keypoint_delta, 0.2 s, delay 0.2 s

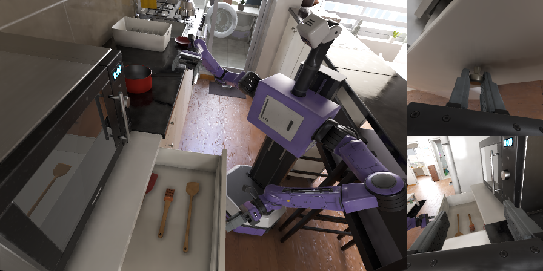R -30 464 886, -24 8 -97, -97 -3 24, 90. L 183 793 345, -82 40 -41, 3 75 66, 21. Camera 856, 8 69 72, 99 -12 0

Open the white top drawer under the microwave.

R509525416500534510513533500 L501498502499484488500516516
